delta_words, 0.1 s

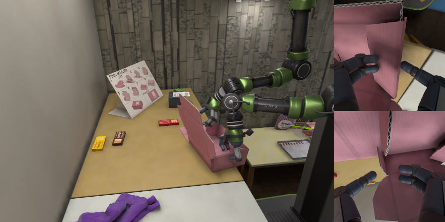R 151 549 977, -52 75 -41, 44 -17 -88, 43, tips 0 -35 134, 12 25 131, -12 25 131. L 236 589 776, -9 98 20, 23 21 -95, 41, tips 0 30 129, 12 -28 127, -12 -27 127. Base. Camera 643, -2 43 90, 100 4 0

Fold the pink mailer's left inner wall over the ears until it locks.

R left 3 down 19 near 1 tipnear 2 ccw 3 tipleft 2 close 9t500507497i500497500m500497500 L right 0 tipaway 0 close 1t500500500i500501501m500500500 B500500500
